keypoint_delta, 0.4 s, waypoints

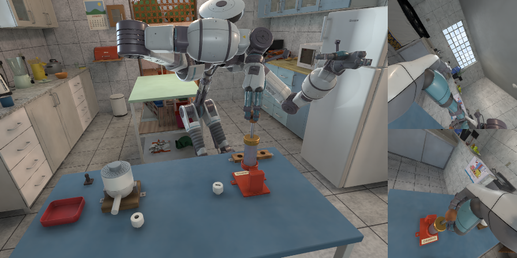R 198 282 694, 0 100 -1, -42 0 -91, 35, tips 22 31 153, 34 86 154, 9 86 154. L 531 125 816, -86 -17 -49, -50 8 86, 119, tips 21 14 152, 30 -130 154, 6 -130 154. Camera 1388, -2 44 90, 100 5 0

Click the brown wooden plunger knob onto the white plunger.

R501526499492500489505500515t503537487i497481495m499481493 L500501500500500499500501499t500500500i500500500
